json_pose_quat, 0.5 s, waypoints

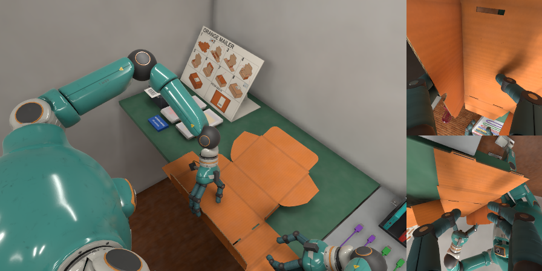R 465 -311 61, -29 70 -65, -92 -40 -3, 48, tips 0 -33 145, 12 32 147, -12 32 147. L 404 -64 34, -25 -37 -90, 95 6 -29, 84, tips 0 48 145, 12 -53 147, -12 -54 146. Base. Camera 84 -443 840, 43 57 -70, 81 -59 2
{"right": {"position": [0.465, -0.311, 0.061], "rotation": [0.240, -0.763, 0.491, 0.344], "gripper": 0.048, "thumb": [0.000, -0.033, 0.145], "index": [0.012, 0.032, 0.147], "middle": [-0.012, 0.032, 0.147]}, "left": {"position": [0.404, -0.064, 0.034], "rotation": [0.030, 0.646, 0.729, -0.227], "gripper": 0.084, "thumb": [0.000, 0.048, 0.145], "index": [0.012, -0.053, 0.147], "middle": [-0.012, -0.054, 0.146]}, "base": [0.000, 0.000, 0.000]}

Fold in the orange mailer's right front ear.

{"right": {"position": [0.391, -0.290, 0.041], "rotation": [0.204, -0.707, 0.550, 0.394]}, "left": {"position": [0.400, -0.064, 0.024], "rotation": [0.014, 0.644, 0.726, -0.239], "gripper": 0.086, "thumb": [0.000, 0.051, 0.145], "index": [0.012, -0.052, 0.147], "middle": [-0.012, -0.053, 0.147]}}
